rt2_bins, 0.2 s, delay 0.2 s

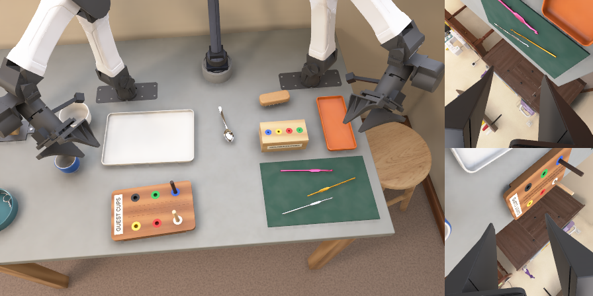R 326 -357 118, 54 52 -65, -9 81 58, 63. L 308 353 113, 67 -51 -54, 15 80 -58, 59. Camera 800 -14 950, -47 1 -88, 7 100 -3

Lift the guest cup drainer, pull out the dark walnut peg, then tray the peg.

0 139 128 133 144 134 121 83 140 94 137 140 123 110 107
